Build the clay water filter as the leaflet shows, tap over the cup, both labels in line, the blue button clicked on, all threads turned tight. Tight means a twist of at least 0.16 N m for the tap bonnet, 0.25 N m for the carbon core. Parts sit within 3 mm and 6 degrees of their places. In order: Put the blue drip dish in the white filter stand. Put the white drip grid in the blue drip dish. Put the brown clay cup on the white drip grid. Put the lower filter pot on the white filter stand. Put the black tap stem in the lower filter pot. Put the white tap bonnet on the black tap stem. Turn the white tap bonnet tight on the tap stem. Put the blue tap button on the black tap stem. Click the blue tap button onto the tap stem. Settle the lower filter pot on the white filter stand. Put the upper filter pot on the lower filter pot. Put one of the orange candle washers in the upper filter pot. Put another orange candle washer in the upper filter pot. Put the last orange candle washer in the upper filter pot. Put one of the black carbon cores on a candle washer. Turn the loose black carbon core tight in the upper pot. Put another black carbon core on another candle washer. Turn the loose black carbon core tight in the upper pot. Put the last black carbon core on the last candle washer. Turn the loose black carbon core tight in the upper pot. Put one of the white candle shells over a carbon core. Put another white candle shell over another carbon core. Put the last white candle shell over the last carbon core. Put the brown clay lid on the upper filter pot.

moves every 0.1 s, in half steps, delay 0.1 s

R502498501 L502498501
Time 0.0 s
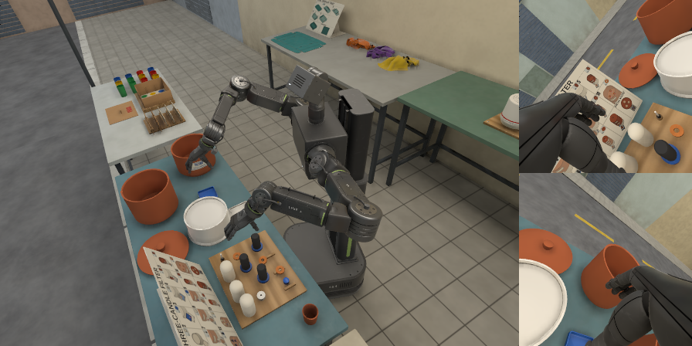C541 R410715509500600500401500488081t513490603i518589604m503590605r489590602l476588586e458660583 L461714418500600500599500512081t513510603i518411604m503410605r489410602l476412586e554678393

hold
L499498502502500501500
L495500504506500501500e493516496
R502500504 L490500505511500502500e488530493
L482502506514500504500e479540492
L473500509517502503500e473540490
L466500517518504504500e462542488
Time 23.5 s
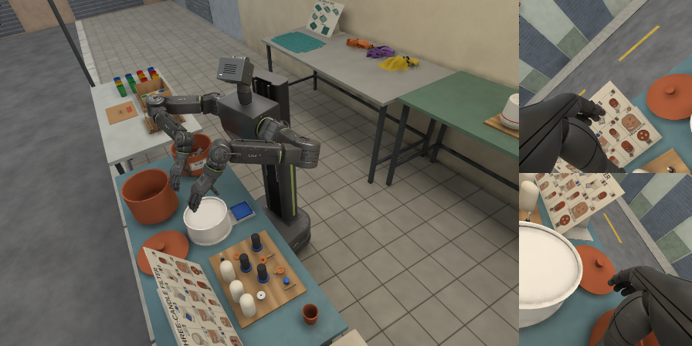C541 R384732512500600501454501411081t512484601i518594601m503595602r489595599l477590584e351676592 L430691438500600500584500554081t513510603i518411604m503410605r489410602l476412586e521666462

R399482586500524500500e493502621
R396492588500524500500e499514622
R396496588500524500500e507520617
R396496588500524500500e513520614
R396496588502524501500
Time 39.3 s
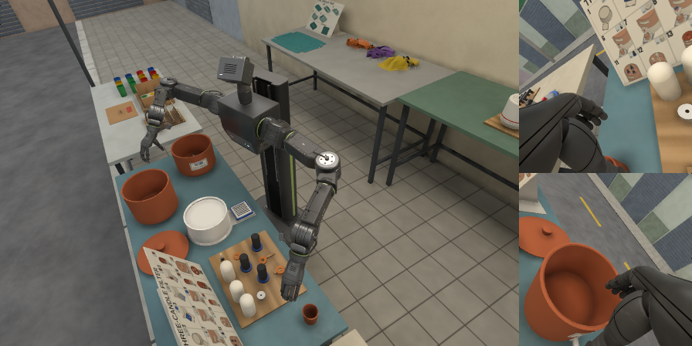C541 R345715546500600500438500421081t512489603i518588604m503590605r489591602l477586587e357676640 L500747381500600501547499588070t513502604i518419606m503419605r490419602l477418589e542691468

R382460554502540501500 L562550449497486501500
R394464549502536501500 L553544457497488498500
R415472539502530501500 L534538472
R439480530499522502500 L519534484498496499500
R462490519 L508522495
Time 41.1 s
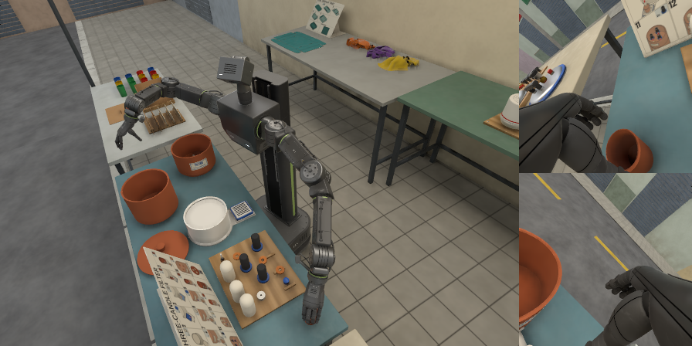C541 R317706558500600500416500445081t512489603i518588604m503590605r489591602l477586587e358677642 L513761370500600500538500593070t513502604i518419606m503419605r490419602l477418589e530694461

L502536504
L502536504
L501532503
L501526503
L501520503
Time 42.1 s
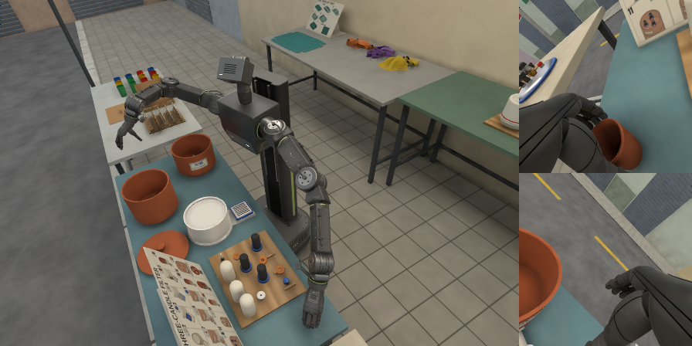C541 R317706558500600500416500445081t512489603i518588604m503590605r489591602l477586587e358677642 L513771370500600500538500593070t513502604i518419606m503419605r490419602l477418589e526700460

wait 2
Lt500496500i500501500m500503500r500503500l500502501
Lt500491500i500507500m500508500r500508500l500507503
Lt500487500i500511500m500512500r500512500l500511503
Lt500487500i500510500m500512500r500512500l500511502
Lt500495500i500510500m500505500r500505500l500505500
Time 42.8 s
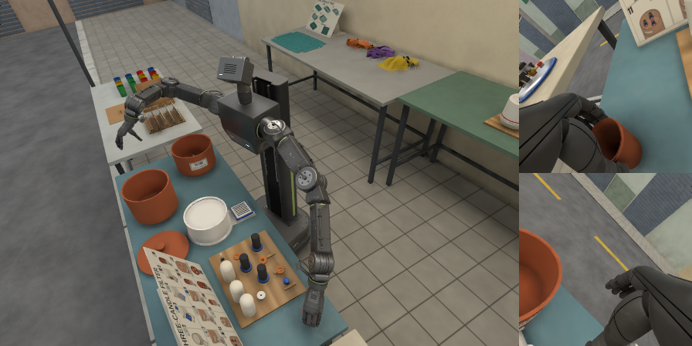C541 R317706558500600500416500445081t512489603i518588604m503590605r489591602l477586587e358677642 L513771370500600500538500593052t513492604i518428606m504429605r490428602l477427592e526700460

Lt500502500i500504500m500499500r500505500l500503499
Lt500497500i500500499m500501500l500502500
Lt500490499i500501499m500503499
Lt501483498i500504499m500505499
Lt501484498i500507500l500501500
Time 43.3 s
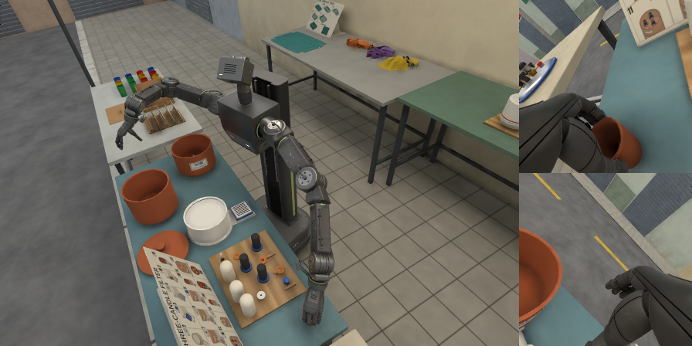C541 R317706558500600500416500445081t512489603i518588604m503590605r489591602l477586587e358677642 L513772370500600500538500593047t513490604i518430605m503430605r490435602l477433592e526700460

L501492506t500484498i500509500m500507499r500502500l500502500
L505470522500506500500t500485498
L512450545502516501500m500508499
L521452579502528501500
L528468607500538500500
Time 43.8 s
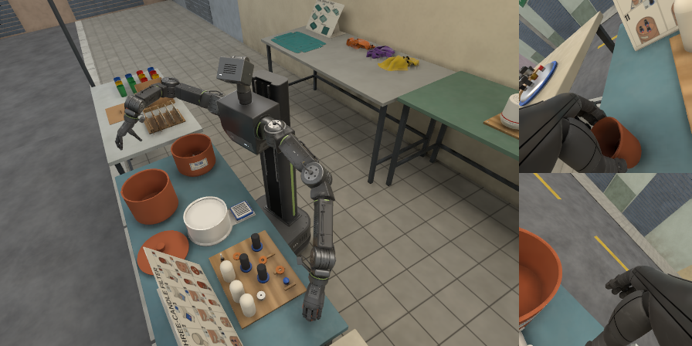C541 R317706558500600500416501445081t512489603i518588604m503590605r489591602l477586587e358677642 L515766376500600500544500590046t513489604i518431605m503430605r490436602l477435592e536695464

L532482626500546500500
L531488632499548502500
R499500502 L532490633502548501500
L532492633502548501500
L534492634502550501500
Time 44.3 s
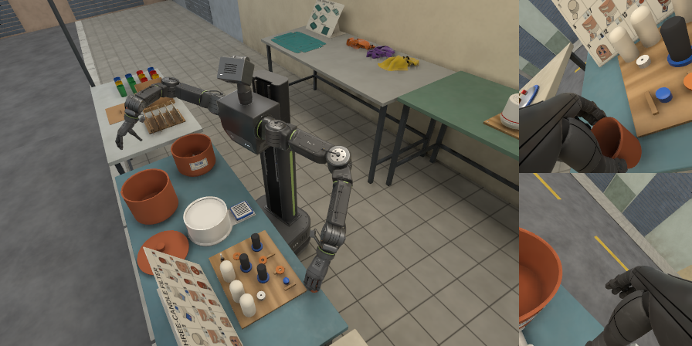C541 R317706558500600500416501445081t512489603i518588604m503590605r489591602l477586587e358677642 L521764399501600499568500573046t513489604i518431605m503430605r490436602l477435592e555695480

L532492633502550501500
L531492632502550501500
L526492629502548501500
L519492625502548501500
L512494621502550501500
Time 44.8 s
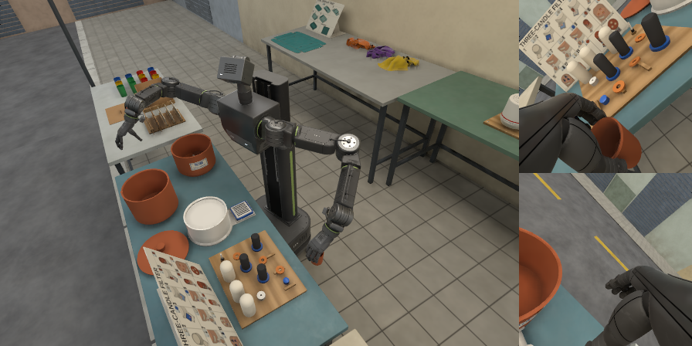C541 R317706558500600500416500445081t512489603i518588604m503590605r489591602l477586587e358677642 L527763429500600499591500542046t513489604i518431605m503430605r490436602l477435592e569697504

L503494615502550501500
L494492612502550501500e516504562
L483492607502548501500e513500555
Re502494501 L474492602502548501500e509500546
L466494596503548499500
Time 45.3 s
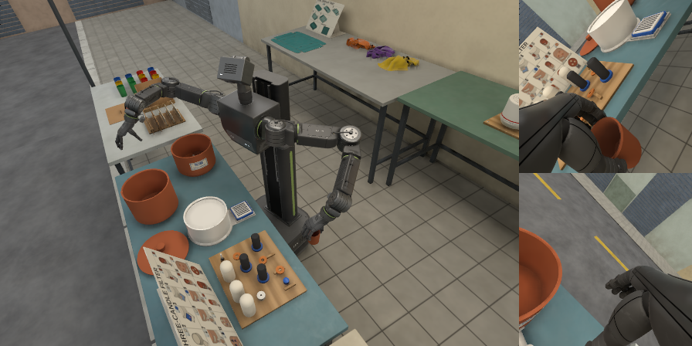C541 R317706558500600500416500445081t512489603i518588604m503590605r489591602l477586587e358677642 L526762449500600499599500512046t513489604i518431605m503430605r490436602l477435592e572697515

L459494592503550499500
L448494588503550499500
L440492585502550501500
L429492580502548501500
L422494576502548501500e495498474
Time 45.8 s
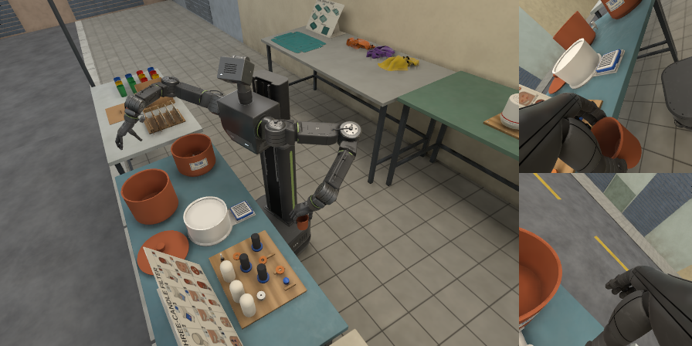C541 R317706558500600500416500445081t512489603i518588604m503590605r489591602l477586587e358676642 L516760468501600499597499477046t513489604i518431605m503430605r490436602l477435592e573695520

L412494570502548501500
L403494565502550501500
L394492561502548501500
L387494557502548501500
L381494555502548501500e447508370
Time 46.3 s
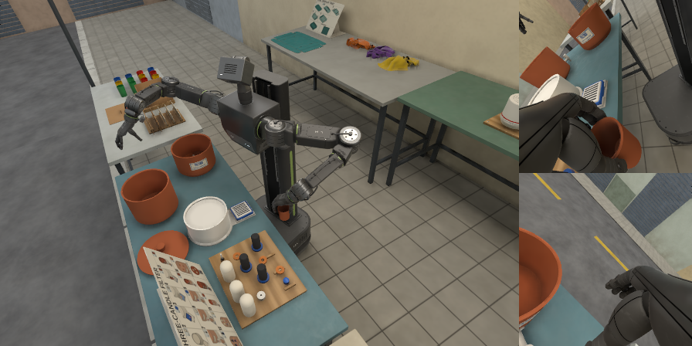C541 R317706558500600500416500445081t512489603i518588604m503590605r489591602l477586587e358676642 L496759481501600499584499445046t513489604i518431605m503430605r490436602l477435592e571695510

L377494553502550501500
L376492552502550501500
L376492552501548503500
L377492553501548503500
L377494553501548503500
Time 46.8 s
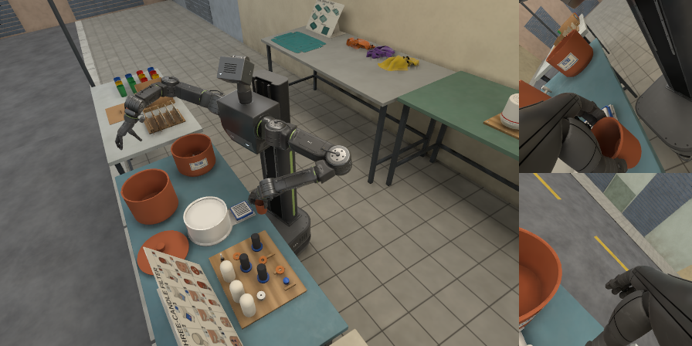C541 R317706558500600500416500445081t512489603i518588604m503590605r489591602l477586587e358676642 L470758492501600500559499420046t513489604i518431605m503430605r490436602l477435592e555695480

L384494550502546501500
L393496547502540501500
L420506537502530501500
L446516525501520503500
L474518515
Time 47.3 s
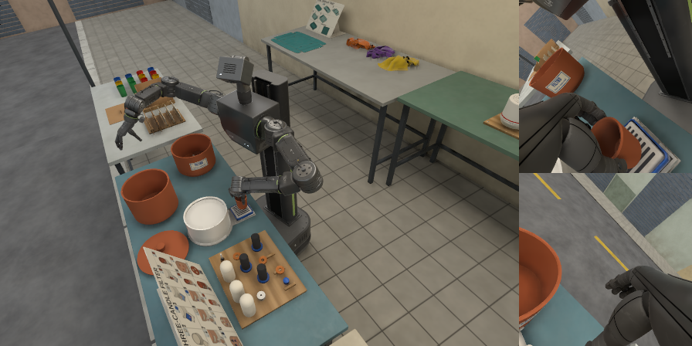C541 R317706558500600500416501445081t512489603i518588604m503590605r489591602l477586587e358676642 L448758500501600500534500406046t513489604i518431605m503430605r490436602l477435592e523692458

hold
hold
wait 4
L503500499
hold
L503500499
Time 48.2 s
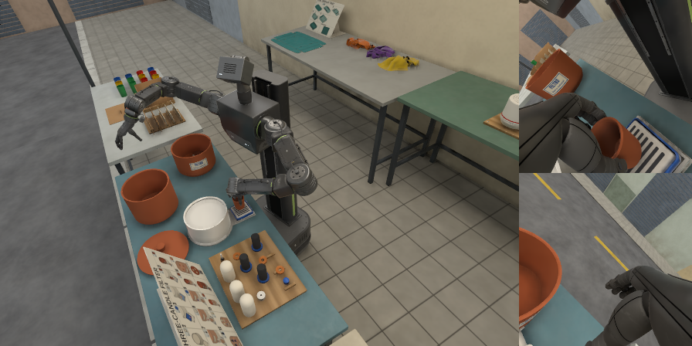C541 R317706558500600500416500445081t512489603i518588604m503590605r489591602l477586587e358676642 L446760502500600500531501405046t513489604i518431605m503430605r490436602l477435592e517693456

L503500499
hold
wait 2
L503508502498502499500
L506516501
L504520500
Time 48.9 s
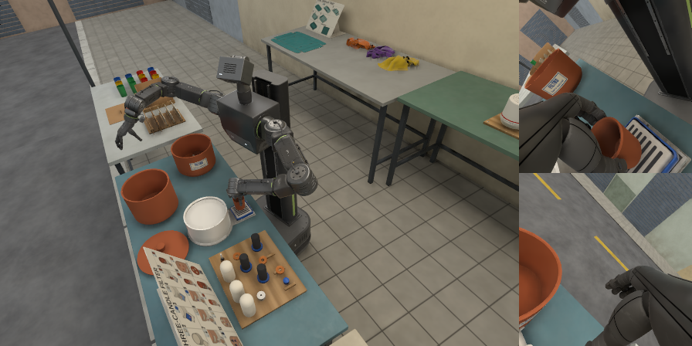C541 R317706558500600500416500445081t512489603i518588604m503590605r489591602l477586587e358676642 L446761501500600500531500405046t513489604i518431605m503430605r490436602l477435592e517693456

L504518500
L502514501
L502512501
L502508501
hold
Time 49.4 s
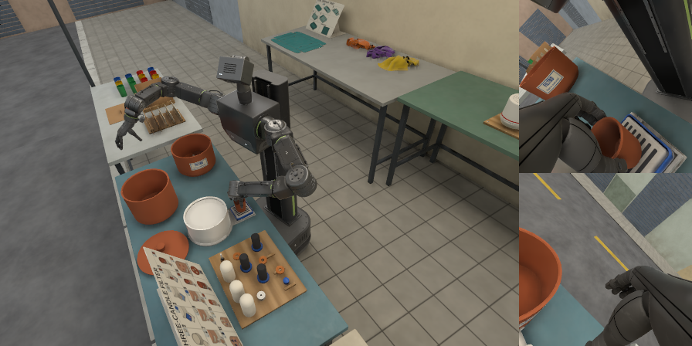C541 R317706558500600500416500445081t512489603i518588604m503590605r489591602l477586587e358676642 L447765501500600500530500405046t513489604i518431605m503430605r490436602l477435592e516695456

hold
hold
L500500500t500488499i499507499m501505499
L500500500500498500500t500496500i500502500m500502500
Lt500501500i500499500m500499500r500499500l500499500
L502498501500500500500t500501500i500498500m500498500r500498500l500498500
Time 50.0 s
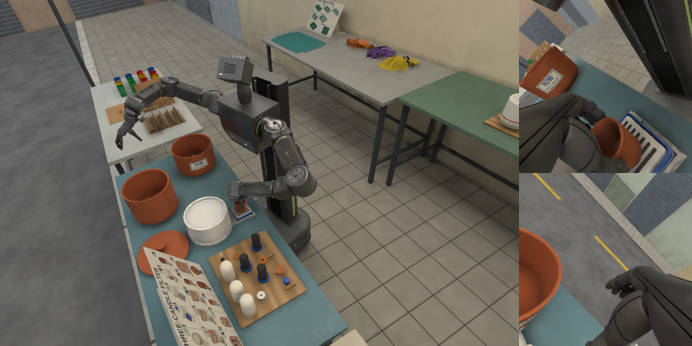C541 R317706558500600500416500445081t512489603i518588604m503590605r489591602l477586587e358676642 L447765501500600500531500405048t513490604i518430605m504430605r490437602l477435592e516695456

Lt500501500i500498500m500498500r500497500l500497500
Lt500502500i500497500m500498500r500497500l500497500
Lt500507500i500495500m500495500r500493500l500494500
R503500499499498502500t500504501i500497501m500497500r500496500l500497502 L502494501t500509500i500493500m500493500r500487500l500489498
R503506495500486504500t500510502i500492501m500491500r500491500l500492504 L501466503t500507500i500495500m500495500l500490498e503482499
R504512490501472506500t500514502i500488501m500488500r500488500l500489505 L499432502e509470501
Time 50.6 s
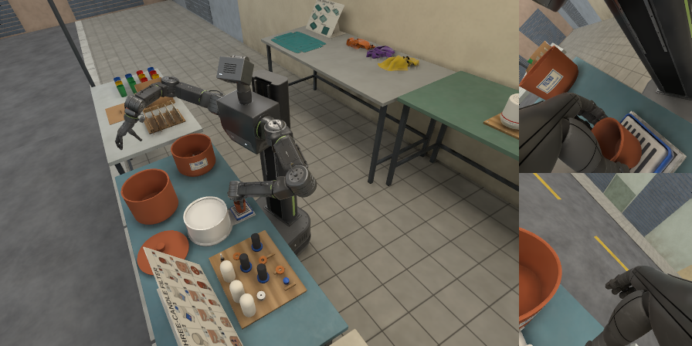C541 R317706558500600500416500445081t512489603i518588605m503590605r489590602l477585587e358676642 L447765501500600500531500405060t513497605i518424605m503424605r490428602l476426592e516695456

R504518486500460507500t500511501m500488500r500488500l500490503 L490404501
R502520485502456508500m500488500r500488500l500489502 L479394499499498502500t500497500i500502500m500503500r500503500l500502501
R503522483501454510500t500504499i500494499m500488500r500488500l500488500 L461398499498496503500t500491500i500508500m500508500r500509500l500507502
R503522483501454510500t500503498i500491499m500488500r500488500l500490500 L440408498497494505500t500488500i500511500m500512500r500512500l500511502
R503522483499454509500t500507499i500490500m500488500r500489500l500497500 L419426497499492506500t500488500i500511500m500512500r500512500l500511501
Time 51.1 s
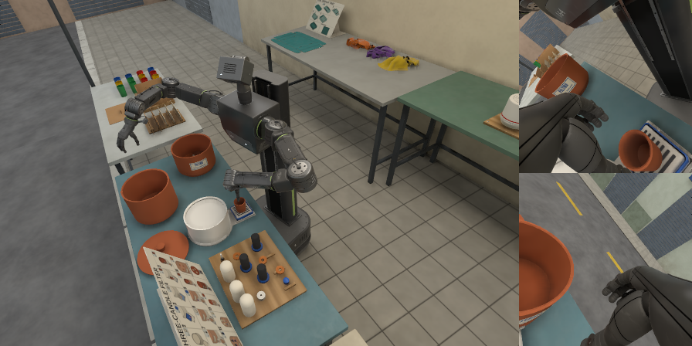C541 R317710555495600501433497426057t513504605i518575606m503571605r489571602l477568592e358678643 L443748501499600499531499405060t513497605i518424606m503425605r490425602l476423591e517688456

R502520485499454509500t500509500i500489500m500495500r500495500l500497500 L405444497497490508500t500489500i500511500m500512500r500511500l500511500e419464490
R502520485501454510500t500511500i500495500m500496500r500496500 L395462498496488510500t500491500i500505500m500505500r500505500l500503500
R505520484501456510500t500509500i500495500 L391474498495488511500t500498500i500506500m500504500r500504500l500504500
R505520484501456510500t500504499i500497499m500497499e495498490 L387484496495488511500t500497500
R505520484502454508500t500501500i500498500m500499500 L387488496495488511500t500497499i500504499m500503499
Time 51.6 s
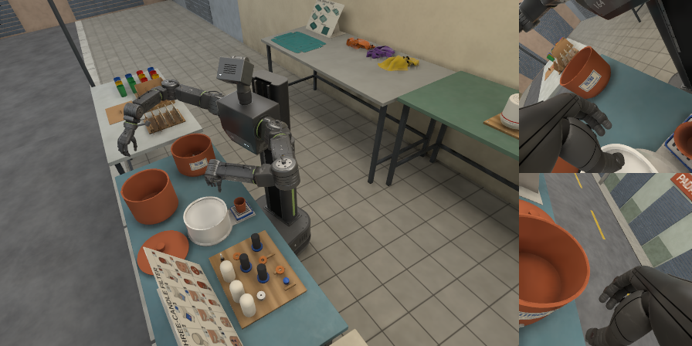C541 R317714551488599498462494408033t513516605i518562605m503561605r489561602l477562592e358681643 L424736500495600496538499408032t513483605i518438606m503438606r490438602l476436592e501682454

R503520483502454508500t500503500i500498500m500499500 L386488497494486510500t500499500i500501500m500501500
R503522483502454508500t501511498i500495499m500497499 L386488497494486510500t500499500
R503522483499456509500t500502500i500499500m500499500 L384488496495486511500
R505522484501454510500i500501500m500501500 L386488495495488511500e411492522
R505520484501454510500 L387488496494488513500
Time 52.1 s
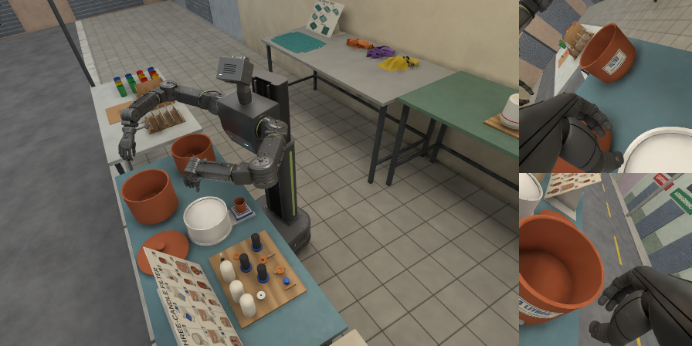C541 R317719548483598495494494400021t513524604i517557605m503558605r489560602l477561592e356681640 L399733499489599492546498411028t513481604i518441606m503440605r490440602l476438592e482679456

R505520484501454510500 L387488496494488513500
R505520484501454510500i500501500 L387488496494486513500
R505520484501454510500t500499500 L386490495495486511500
R503520483502456508500 L387490493494488510500e413504545
R503520483502456508500 L390490495494488510500e415506549
